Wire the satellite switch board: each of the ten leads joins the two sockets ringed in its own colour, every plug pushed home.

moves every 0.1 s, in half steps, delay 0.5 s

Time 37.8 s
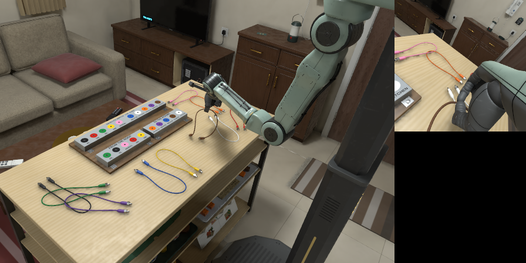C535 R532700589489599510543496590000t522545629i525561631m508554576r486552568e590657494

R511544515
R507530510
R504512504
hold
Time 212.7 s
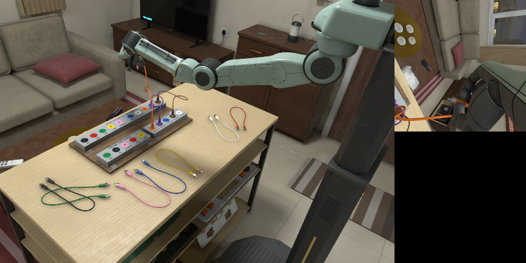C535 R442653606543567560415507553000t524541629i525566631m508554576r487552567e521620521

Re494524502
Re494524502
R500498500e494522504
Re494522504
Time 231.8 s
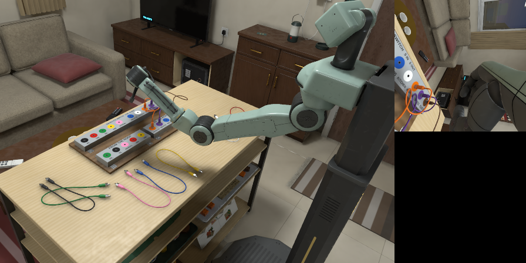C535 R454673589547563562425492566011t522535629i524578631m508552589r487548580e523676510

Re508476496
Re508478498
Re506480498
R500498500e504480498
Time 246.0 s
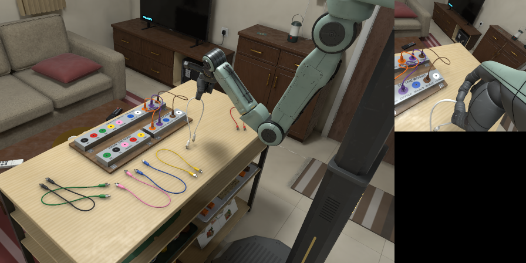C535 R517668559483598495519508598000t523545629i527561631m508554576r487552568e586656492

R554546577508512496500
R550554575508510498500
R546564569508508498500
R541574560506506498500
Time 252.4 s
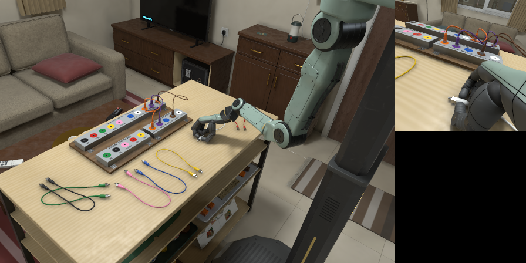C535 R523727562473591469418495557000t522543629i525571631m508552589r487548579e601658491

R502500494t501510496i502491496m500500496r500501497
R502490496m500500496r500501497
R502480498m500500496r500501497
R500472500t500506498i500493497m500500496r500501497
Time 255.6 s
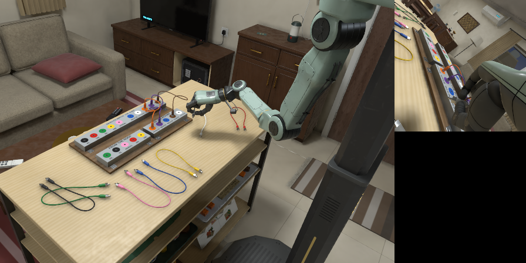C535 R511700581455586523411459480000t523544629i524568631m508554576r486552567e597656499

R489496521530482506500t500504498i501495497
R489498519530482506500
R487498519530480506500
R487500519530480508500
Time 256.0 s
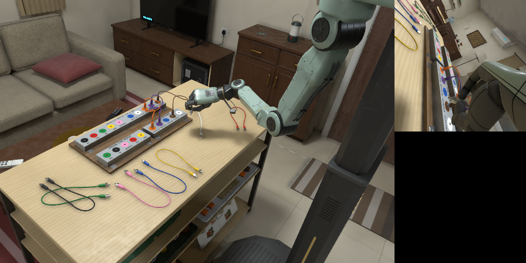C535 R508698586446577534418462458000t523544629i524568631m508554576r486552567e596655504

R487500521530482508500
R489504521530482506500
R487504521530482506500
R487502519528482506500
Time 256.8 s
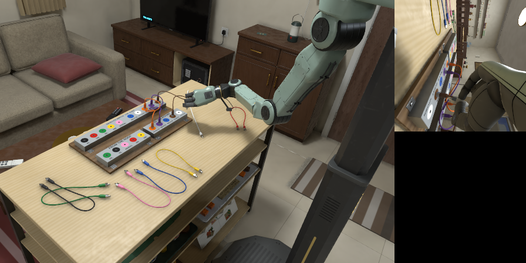C535 R502697596428552546439482423000t522543629i524568631m508554576r486552567e591650516

hold
R500500500
hold
hold
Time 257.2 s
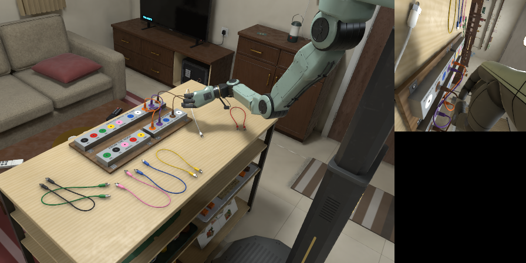C535 R499697599422542547446493416000t522543629i524568631m508554576r486552567e589647522

Re500512496
Re502522494
R500498500e502528494
Re502530494
Re502536492
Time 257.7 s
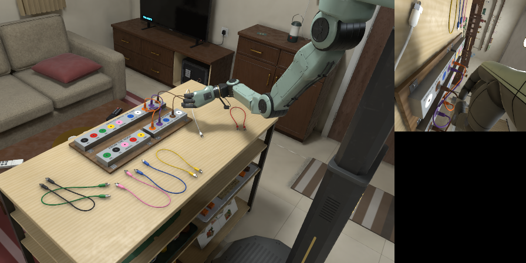C535 R500697599422542546447493416000t522543629i524568631m508554576r486552567e589647523

Re502540494
Re502542494
Re502542496
Re502542496
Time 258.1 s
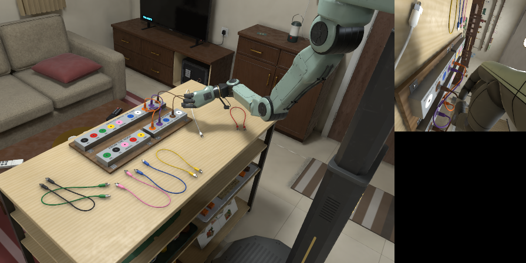C535 R500697599422542546447494416000t522543629i524568631m508554576r486552567e589651522

Re500542498
Re500542498
R500500500e500538500
Re500532500
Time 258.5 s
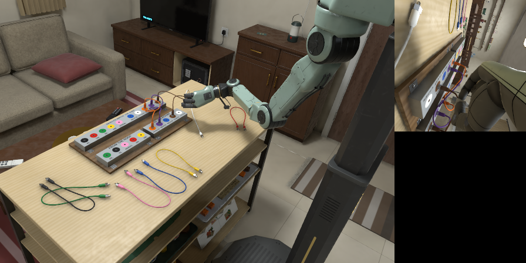C535 R500697599422542546447494416000t522543629i524568631m508554576r486552567e590659520

Re500528500
R500502500e500522500
Re500516500
hold
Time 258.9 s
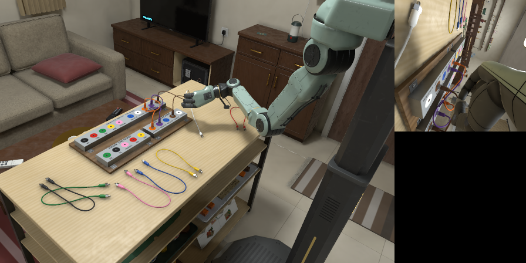C535 R500697599422542546447493416000t522543629i524568631m508554576r486552567e590669520

hold
hold
R494516502502500496500
R488530507506500492500
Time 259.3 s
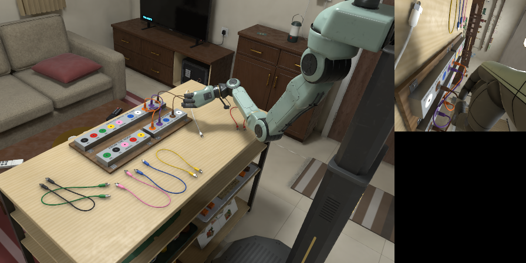C535 R500697599422542546447494416000t522543629i524568631m508554576r486552567e590675520

R479532511507500490500
R475530513507500490500t500506497i501494496
R477522513t500507497i501493496
R479516511t501508496i502492495
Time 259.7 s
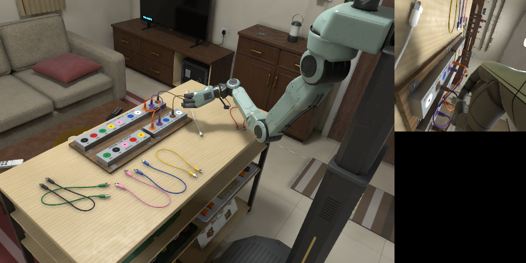C535 R500697599422542546447493416000t522543629i524568631m508554576r486552567e590676520

R485510509t501507497i502493496
R492508506t500504498i501495497
R498508502
R500508500
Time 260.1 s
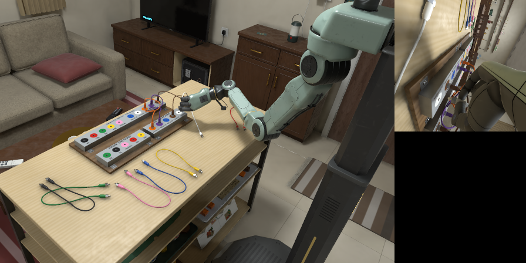C535 R496704601424544548447501416000t522543629i524568631m508554576r486552567e587674522

R500508500
R500508500
R500506500
R500504500
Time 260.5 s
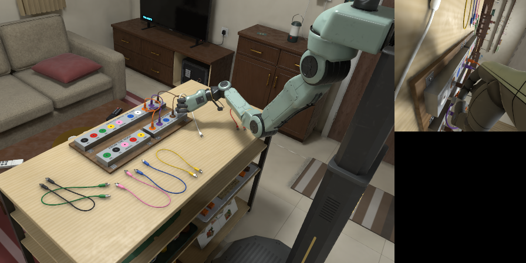C535 R492707603425545548447501415000t523543629i525568631m508554576r486552567e585673525

R500504500
hold
R500502500t501506498i501494497
Rt501507497i501493496
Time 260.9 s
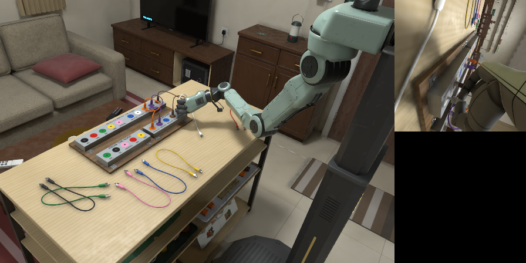C535 R492708603425545548447501416000t522543629i524568631m508554576r486552567e585673525

Rt502509496i502490495
Rt502514493i503486492
R500504500t503517491i504484490
R500508500
R502510502t503517491i503483489
R502510500
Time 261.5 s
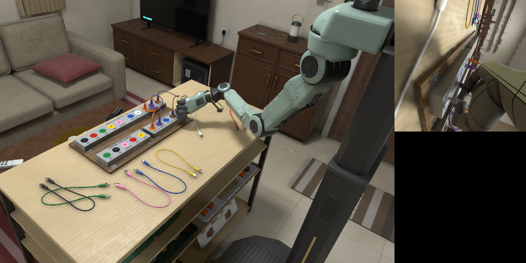C535 R492709603425545548446501416000t522543629i524568631m508554576r486552567e585673525

hold
hold
hold
hold
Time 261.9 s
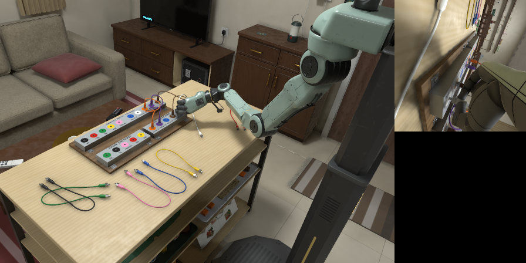C535 R492709603425544548446501416000t522544628i524568631m508554576r486552567e585673525

hold
hold
hold
hold
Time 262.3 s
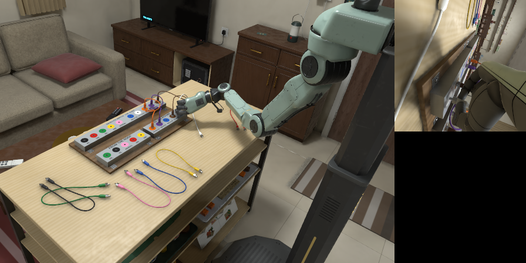C535 R492709603425544548446501416000t521544628i524568631m508554576r486552567e585672525

hold
hold
hold
R502512502
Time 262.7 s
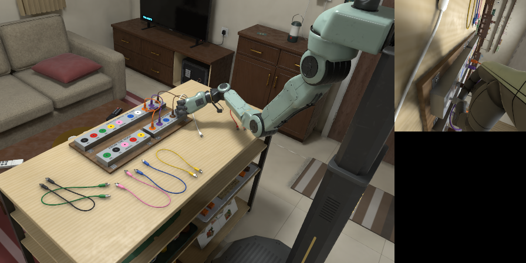C535 R492709603425544548446501416000t521544628i524568631m508554576r486552567e585672525

R502518504t504520489i504480487
R504522502t505520489i505479486
R504524502
R504528504
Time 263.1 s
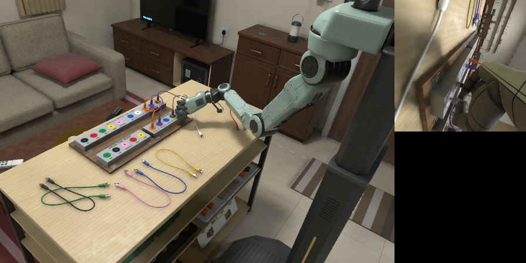C535 R492709603425544548446501416000t521544628i524568631m508554576r486552567e585672525

R504530504t504521488
R504528504
hold
R502516502
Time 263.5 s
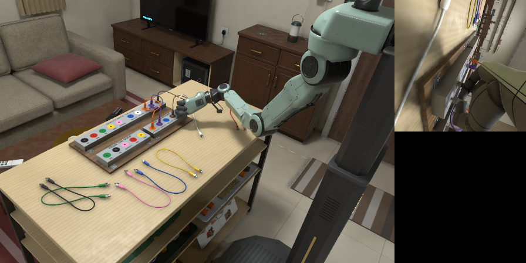C535 R492710604424544548447501415000t521544628i524568631m508554576r486552567e585672526

R502510502
R502508502
hold
R502508502
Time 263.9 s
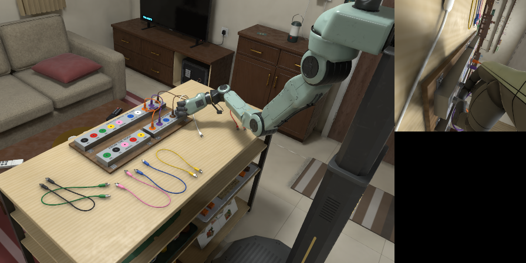C535 R492711604424544548447501415000t521545628i524569631m508554576r486552567e585672526

hold
Rt504519489i505480488
R502504500t503515491i503484490m500500499
R502498500t502510494i502488493r500501499
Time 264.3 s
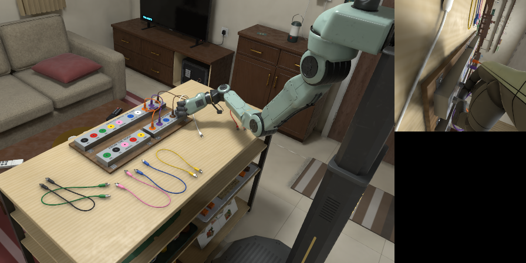C535 R492711604425544548447501416000t521545629i524569631m508554576r486552567e585672526

R502494500t502507496i502491495
R502490500t500506497i499492496
R502484500t501504498i501494497
R502480500i500495497r500499501
Rt499503498m500500501
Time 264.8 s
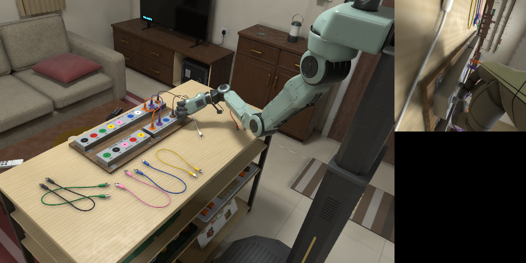C535 R492711604425544548446501416000t523545629i526569632m508554575r486552567e585672525

Ri501496498m500500502r500499502
R500498500t499503498m500500503r500499502
Ri501497498m500499504r500499503
Rt499502498r500499503
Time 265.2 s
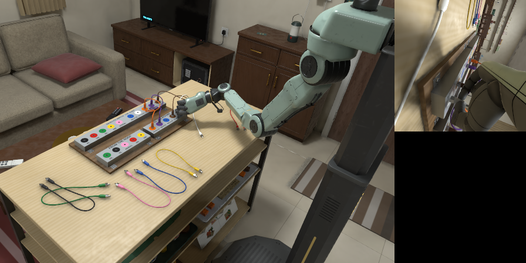C535 R492709604425545548446501416000t523544629i524568632m508554575r486553566e585673525

Rm500499503r500499503
R502500500t499502499i500498499
Rt500501500i500499500m500500499r500500499
Rt501500500i500501500r500501498
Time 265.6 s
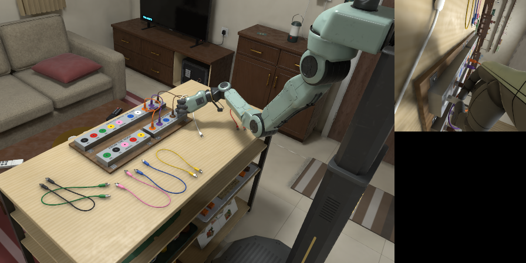C535 R492708604425545548446501416000t523543629i525568631m508554577r486551569e585673525

Rt501499500
Ri500501500
Rt500498500i500502500
Rt500496500i500503500
Ri500504500
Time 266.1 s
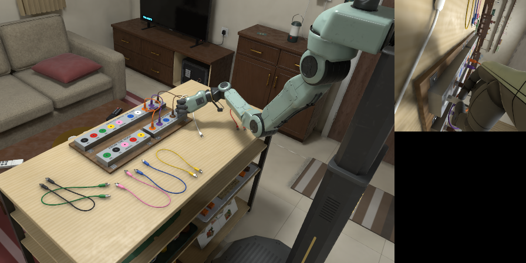C535 R492708604425545548447501416000t522543629i525568631m508553580r486550572e585673525

Ri499503499m500500505r500498504
Rt499500500m500500507r500499506
R502498496t499500500m500500507r500499507
R517494489t500499500i500502500m500500506r500499505
R531488480t500499500i500501500m500500503r500499504
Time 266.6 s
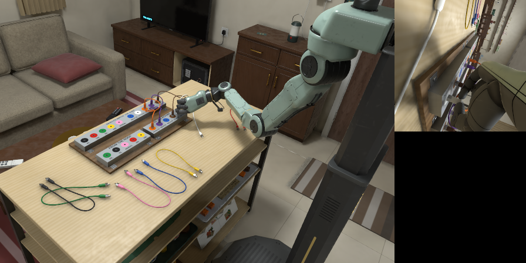C535 R493708604425545548446501416003t523540629i525572631m508553579r486551570e585673525

R542474474t500499500m500500502
R544462472
R540464472
R533476476496500498500
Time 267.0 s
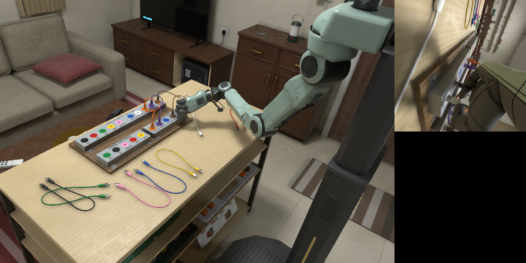C535 R493708603425545548447501416005t522539629i524574630m508552586r486549577e585673525

R521488483488504493500m500500501
R510498493483506487500
R506502496477508485500
R504502496473510482500
